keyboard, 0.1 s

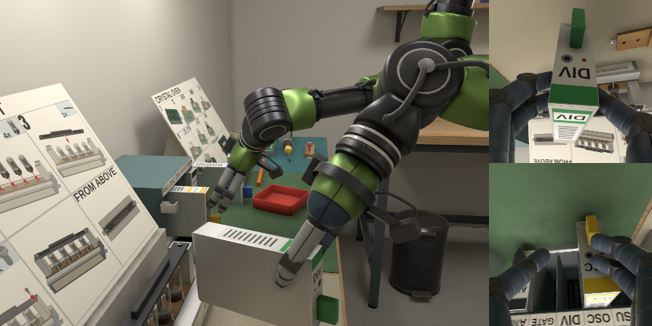R -57 349 826, -47 88 7, -16 0 -99, 41, tips 0 -30 145, 12 28 146, -12 28 146. L 52 265 426, -39 89 22, -49 0 -87, 28, tips 0 24 145, 12 -22 146, -12 -22 146. Base. Camera 1286, -1 31 95, 100 2 0

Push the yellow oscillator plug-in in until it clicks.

R> a11 w2 L> x15
